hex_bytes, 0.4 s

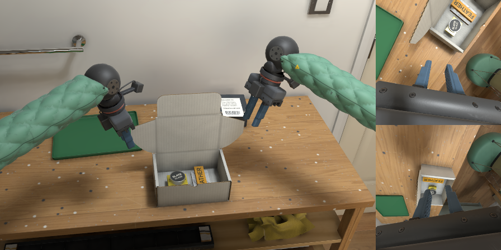R 206 720 954, -30 94 -19, 53 0 -85, 30. L -144 741 874, 22 97 12, 49 0 -87, 30. Base. Camera 952, 2 62 79, 100 -3 0

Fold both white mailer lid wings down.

96C68B8689D36B7BF0B9D96C5467C56DF905BD1BAD800800800
